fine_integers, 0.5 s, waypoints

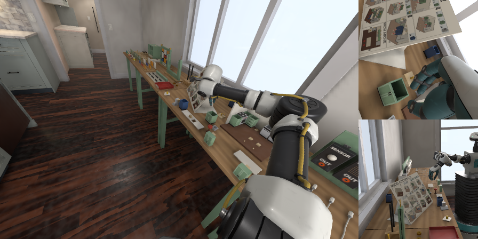R 428 -685 176, -15 -17 -97, 34 -93 11, 17, tips 15 31 124, 24 63 126, 6 62 125, -10 41 66, -21 40 59. Base. Head -45 30. Camera 145 -70 504, 51 -61 -60, -70 -71 13
42809,-68468,17612,29447,5077,-2722,1694,1497,3084,12419,2357,6309,12555,616,6248,12502,-986,4068,6617,-2123,3959,5910,0,0,0,-7868,5231

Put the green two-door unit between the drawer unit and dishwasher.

43082,-72089,12175,29775,-3854,-479,1808,1508,3019,12418,2356,6367,12557,614,6303,12504,-988,4077,6581,-2099,3962,5923,-19,-1,2,-7858,5233
